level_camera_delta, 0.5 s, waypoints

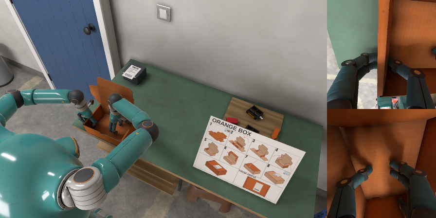R -253 1138 758, -10 99 -2, -46 -6 -88, 38, tips 0 -29 146, 12 26 146, -12 27 146. L -406 1132 775, 7 100 -2, 89 -7 -45, 18, tips 0 20 143, 12 -15 144, -12 -14 144. Base. Camera 1161, 1 79 62, 100 -1 0

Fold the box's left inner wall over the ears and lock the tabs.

R501503500499500500504t500496500i500500500m500500500 L494498503491501484482t500477491i500521494m500519495 B500500500
